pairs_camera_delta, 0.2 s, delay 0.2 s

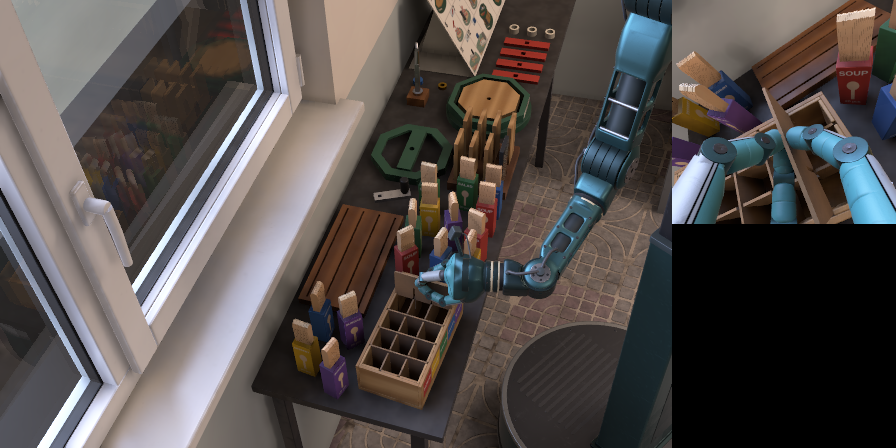R 178 121 1751, -65 15 75, 76 23 61, 0, tips 0 -7 151, 10 6 152, -6 4 152. Base. Camera 1527, -9 -68 -73

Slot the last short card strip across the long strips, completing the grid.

position x=+0 y=+4 z=+4 rotation rx=-0.2 ry=+0.2 rz=+0.2 grip=-1 thumb thumb_x=+0 thumb_y=+8 thumb_z=-4 index index_x=-13 index_y=-7 index_z=-7 middle middle_x=+13 middle_y=-7 middle_z=-8 | base forward=+0 left=+0 turn_left=+0.0
